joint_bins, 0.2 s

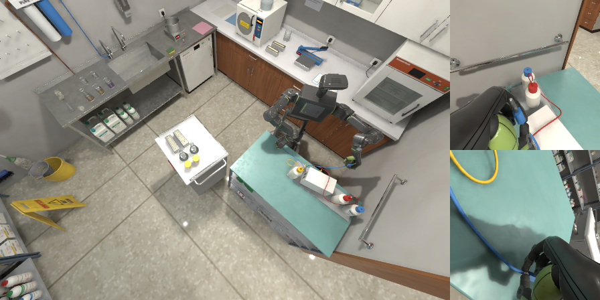R joints 100 22 -123 119 -112 88 -70, 377 -149 16, -31 -29 -91, 92 -33 -20, 0, tips 16 36 106, 20 52 109, 7 43 65, -10 41 58, -21 40 52. L joints 104 51 -71 97 64 -107 116, 554 300 347, 39 -30 -87, -36 -92 16, 0, tips 16 -38 105, 19 -53 108, 7 -45 63, -10 -43 56, -22 -41 51. Torso joints 432. Base. Camera 1235 -370 1513, -38 -14 -91, -37 93 1

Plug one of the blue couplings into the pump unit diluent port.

130 131 129 111 130 122 108 0 128 127 128 128 129 129 128 129 128 128 129 127 128 128 128 128 128 128 128 128 128 128 0 128 128 128 128 128 128 128 128 128 128 128 128 128 128 128 128 128 128 128
